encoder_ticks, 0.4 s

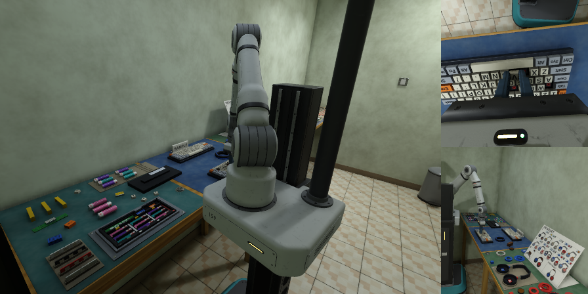R joints 132 38 122 1 20 130, -233 -329 44, 0 0 -100, 99 13 0, 17. Torso joints 592. Base. Camera 529 336 523, -66 -66 -36, -71 70 3
3548,2485,3431,2056,2277,3529,17,592,0,0,2048

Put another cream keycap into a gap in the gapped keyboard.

3547,2485,3431,2056,2277,3529,32,592,0,0,2048
